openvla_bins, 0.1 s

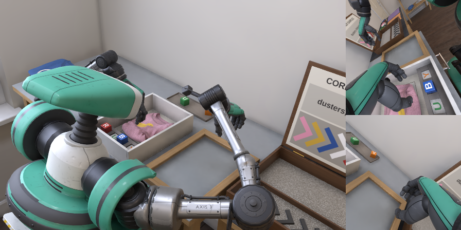R 169 46 1207, 4 79 62, 61 -51 61, 34, tips 15 22 125, 21 71 125, 4 71 125, -13 71 121, -28 74 109. L -149 9 1311, -2 83 55, -86 -30 42, 47, tips 15 -16 124, 24 -78 125, 7 -78 125, -10 -40 66, -22 -39 60. Base. Camera 873, 2 -83 -56

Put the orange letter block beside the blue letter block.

128 128 128 128 128 128 89 128 128 128 128 128 128 128 128 128 128 128 128 128 128 128 133 125 131 128 121 123 125 128 128 128 128 128 128 128 128 128 128 128 128 128 128 128 128 128 128
